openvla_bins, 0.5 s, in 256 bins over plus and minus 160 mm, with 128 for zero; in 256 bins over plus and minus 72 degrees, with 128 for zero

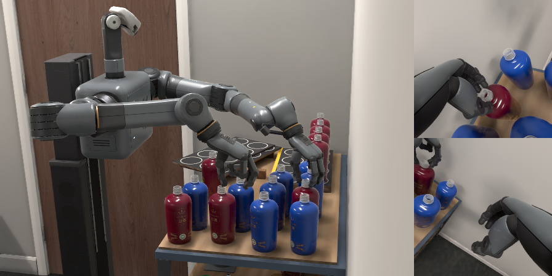R 73 111 1433, 3 96 29, 98 3 -21, 40, tips 17 18 124, 26 75 125, 6 75 124, -13 40 67. L 297 126 1679, 3 96 29, -73 -18 66, 30, tips 17 -23 123, 26 -70 125, 6 -70 125, -13 -40 66. Base. Camera 803, -3 -96 -29

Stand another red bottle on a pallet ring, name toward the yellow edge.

128 128 128 128 128 128 107 128 128 128 128 128 128 128 128 128 128 128 128 128 132 129 128 128 128 22 129 115 125 127 134 127 128 134 126 128 128 125 128 128 128
